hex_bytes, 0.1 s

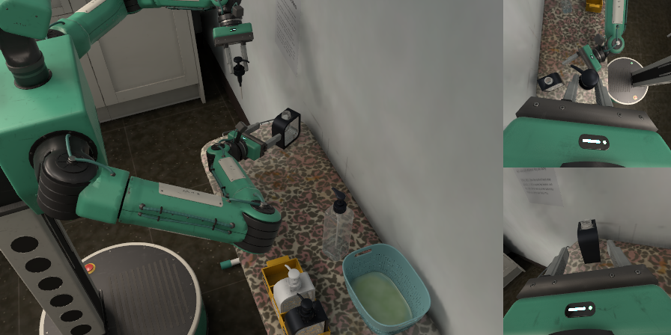R -17 1052 1159, 65 20 73, 75 0 -66, 76. L -90 853 1221, 12 76 -64, -98 0 -19, 31. Base. Camera 1882, -4 72 69, 100 6 0

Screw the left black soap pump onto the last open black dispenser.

8008008008008008004FE800800800800800800CDC800800800
